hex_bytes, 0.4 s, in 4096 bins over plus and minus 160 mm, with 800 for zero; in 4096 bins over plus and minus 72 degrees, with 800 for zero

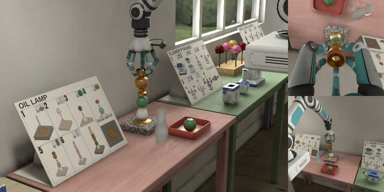R -15 429 1758, 1 100 0, -97 0 -22, 60, tips 0 -38 146, 37 -12 147, 22 30 146, -22 30 146, -36 -11 147. Camera 687, 0 29 96, 100 1 0

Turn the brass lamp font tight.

8008008027F87F62F39F2800800800800800800800800800800800800800800800
